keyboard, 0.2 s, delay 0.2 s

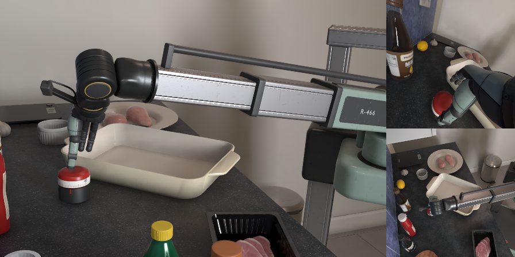R -235 390 969, -20 98 -3, -13 0 99, 90, tips 16 -4 124, 22 100 126, 4 102 126, -13 97 121. Camera 492, 1 32 95, 100 -4 0

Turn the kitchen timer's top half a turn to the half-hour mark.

> d23 r9 w5 k1 q4 j7 middle 0 -2 0 ring 1 1 0
